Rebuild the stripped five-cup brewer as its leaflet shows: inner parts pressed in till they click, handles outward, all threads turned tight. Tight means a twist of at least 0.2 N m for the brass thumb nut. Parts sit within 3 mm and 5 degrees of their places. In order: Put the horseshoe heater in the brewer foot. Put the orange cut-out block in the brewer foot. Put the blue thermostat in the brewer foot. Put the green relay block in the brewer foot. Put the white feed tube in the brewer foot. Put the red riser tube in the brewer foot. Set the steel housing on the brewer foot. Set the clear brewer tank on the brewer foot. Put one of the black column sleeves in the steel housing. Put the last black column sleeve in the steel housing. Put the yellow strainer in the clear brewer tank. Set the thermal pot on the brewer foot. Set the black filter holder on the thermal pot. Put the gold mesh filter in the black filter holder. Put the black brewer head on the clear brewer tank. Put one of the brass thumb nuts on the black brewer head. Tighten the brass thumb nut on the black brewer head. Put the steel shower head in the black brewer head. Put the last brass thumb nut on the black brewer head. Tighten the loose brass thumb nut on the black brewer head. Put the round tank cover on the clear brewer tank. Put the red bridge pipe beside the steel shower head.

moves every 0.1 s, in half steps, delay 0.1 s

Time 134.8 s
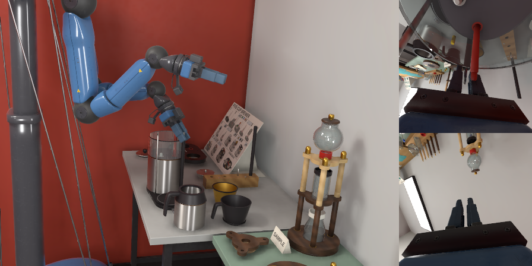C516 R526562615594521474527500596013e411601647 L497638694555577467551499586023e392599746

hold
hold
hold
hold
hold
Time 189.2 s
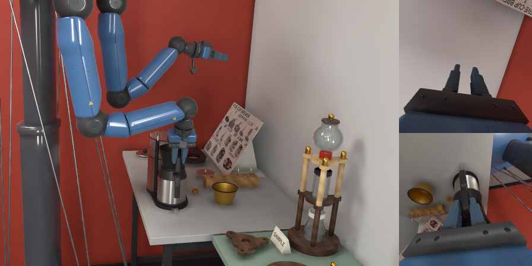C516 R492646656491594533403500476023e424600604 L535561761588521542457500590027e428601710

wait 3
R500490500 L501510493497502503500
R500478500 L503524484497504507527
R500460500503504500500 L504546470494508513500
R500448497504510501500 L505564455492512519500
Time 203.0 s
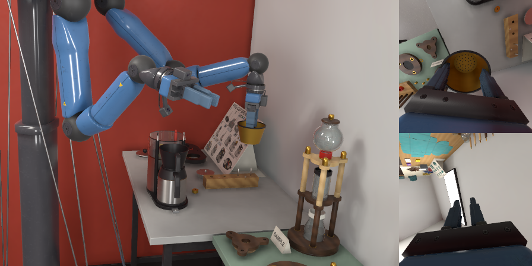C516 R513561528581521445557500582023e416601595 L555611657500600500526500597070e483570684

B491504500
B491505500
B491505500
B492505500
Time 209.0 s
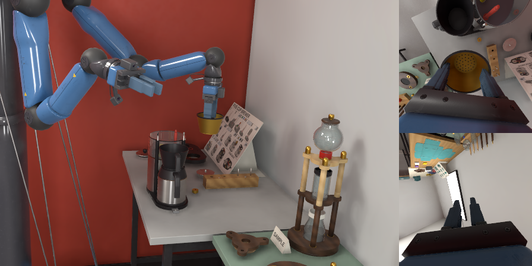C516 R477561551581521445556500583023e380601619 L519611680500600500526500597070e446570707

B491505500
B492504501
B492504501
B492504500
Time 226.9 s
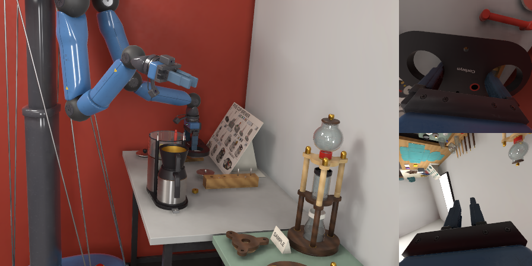C516 R501561586581521445556500583023e403601653 L504678800500600500464500593090e431596775

L519452405
L519450405497504500500
L519450405
L519450405
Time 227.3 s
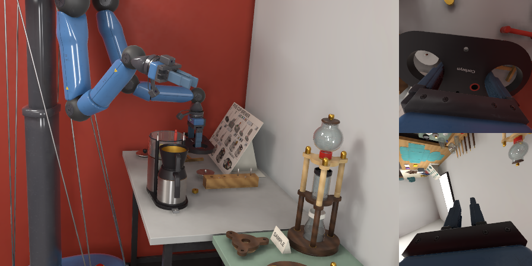C516 R501561586581521445556500583023e403601653 L508667779500600500466500594090e429597768

L521450407500504500500
L521452407
L521450407
L521448407498502499500
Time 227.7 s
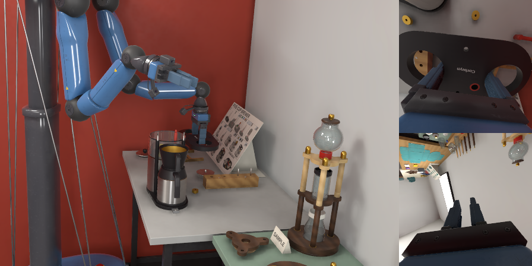C516 R501561586581521445556500583023e403601653 L511657761500600500468500595090e432596763

L519450405497504500500
L518450407499504502500
L518450407500504500500
L519450405
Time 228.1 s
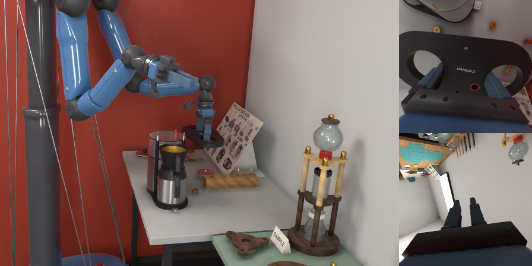C516 R501561586581521445556500583023e403601653 L516645738500600500470500595090e439593756

L519450405498502499500
L518450407
L518450407499504502500
L519448405
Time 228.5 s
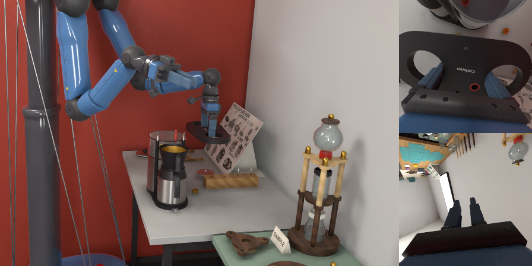C516 R501561586581521445556500583023e403601653 L520635717501600500472500596090e447588747

L520450408498504499500
L517454418
L512460430
L510472449500502500500
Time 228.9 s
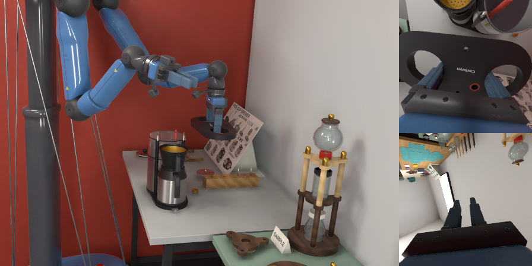C516 R501561586581521445556500583023e403601653 L524625699500600500474500597090e455579736

L507482469
L503490487
hold
hold
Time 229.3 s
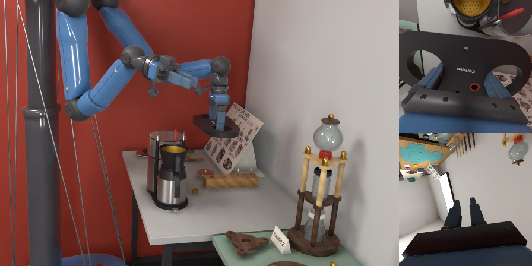C516 R501562586581521445556500583023e403601653 L526620689500600500475500597090e459574731

hold
hold
L499500502
hold
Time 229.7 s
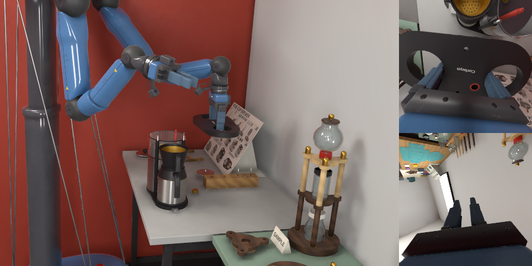C516 R501561586581521445556500583023e403601653 L526620689500600500475500597090e459574731

hold
hold
B497500500
B486500501
B471501501
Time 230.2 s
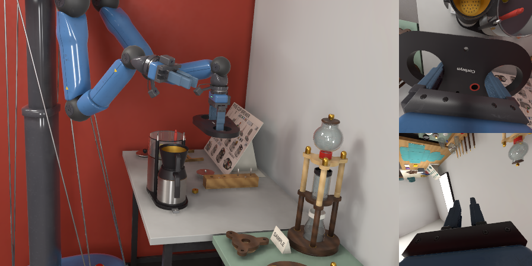C516 R501562586581521445556500583023e402601653 L526620689500600500475500597090e458574731

B457501502
B447501502
B442501502
L489492501 B443501502
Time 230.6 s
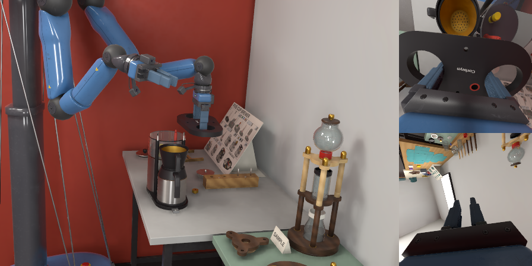C516 R486562588581521446555500583023e386601654 L510621692500600500474500597090e441574733

B449501503
B458500502
B471500501
B486500501
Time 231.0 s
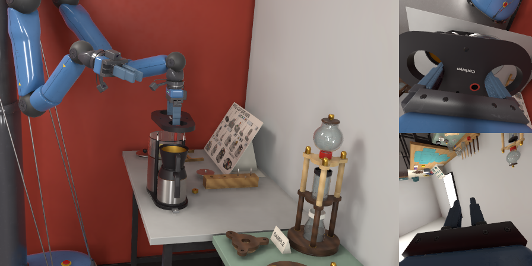C516 R460561591582520446555500584023e363601656 L484619695501600500474501597090e418574735

hold
hold
hold
hold
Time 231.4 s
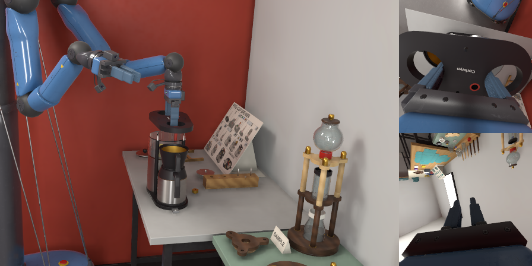C516 R459562592582521447555500584023e360601657 L483620695500600500474500596090e414574736

hold
hold
hold
hold
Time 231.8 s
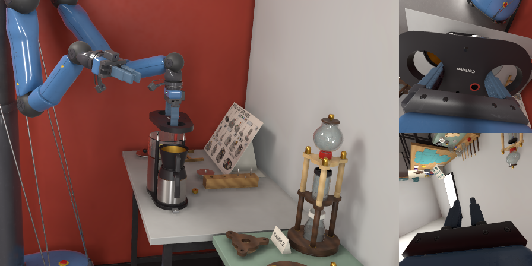C516 R459561592582521447555500584023e360601657 L482620695500600500474500596090e415574736

hold
L503502500
L501506498
L498512499
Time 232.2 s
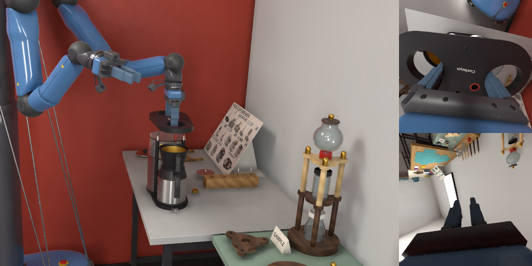C516 R459562592582521447555500584023e359601657 L482620695500600500474500596090e414574736

L498518499
L500522497
L500518497
L501512498500502500500
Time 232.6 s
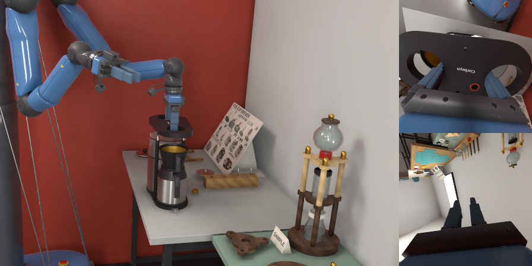C516 R459561592582521447555500584023e360601657 L482625694500600500474500596090e414574736

hold
hold
hold
hold
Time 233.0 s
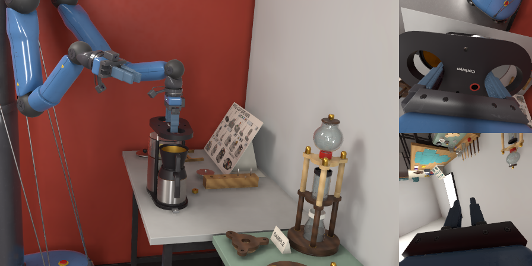C516 R459562592582521447555500584023e360601657 L483627694500600500474500597090e414574735

hold
hold
L498498499
hold
hold
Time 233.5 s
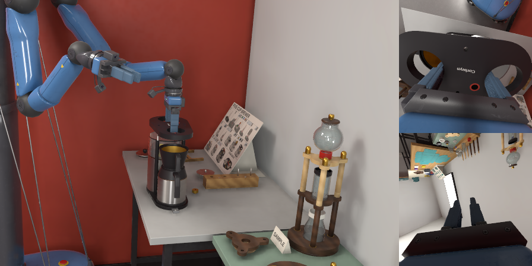C516 R459561592582521447555500584023e360601657 L483626694500600500474500597090e414574735

hold
L498502499
L498506499
L497512500
L497520500498500499500
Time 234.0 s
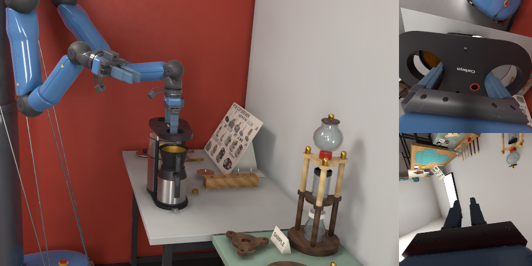C516 R459561592582521447555500584023e360601657 L482627694500600500474500597090e414574735

L497526500
L499528502
L499528502
L500526500
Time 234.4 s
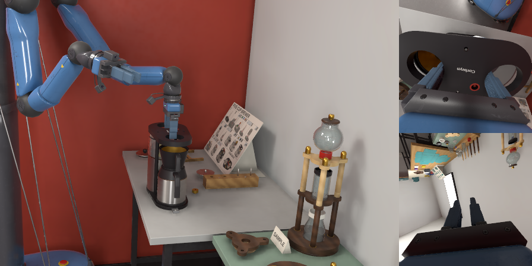C516 R459561592582521447555500584023e360601657 L482633694500600499474501597090e413575736

L500518500
L500510500
hold
hold
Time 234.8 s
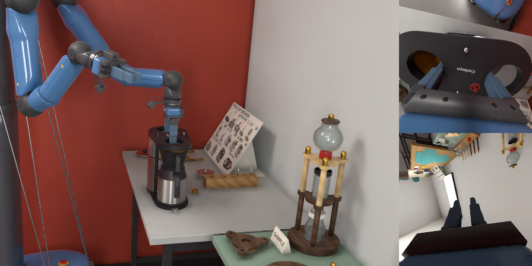C516 R459561592582521447555500584023e360601657 L482637694500600499474501597090e413575736

hold
hold
L500504500500500500510
hold
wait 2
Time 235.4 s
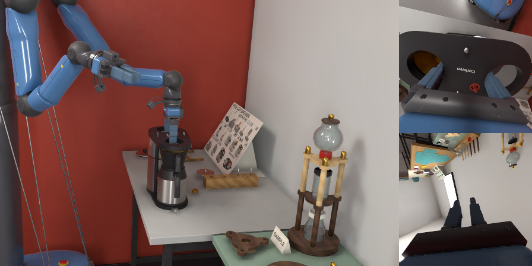C516 R459561592582521447555500584023e360601657 L482637694500600499474501597090e414575736

hold
hold
hold
hold
L499492502
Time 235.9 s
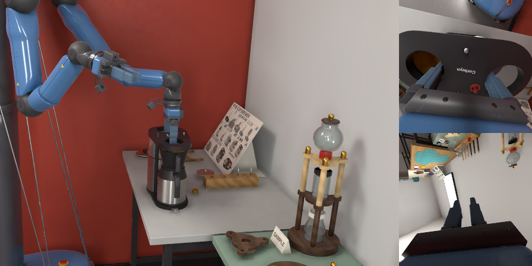C516 R459561592582521447555500584023e360601657 L482638694500600499474501597094e414575736

L500480500
L500464500
L500448500
L499434502
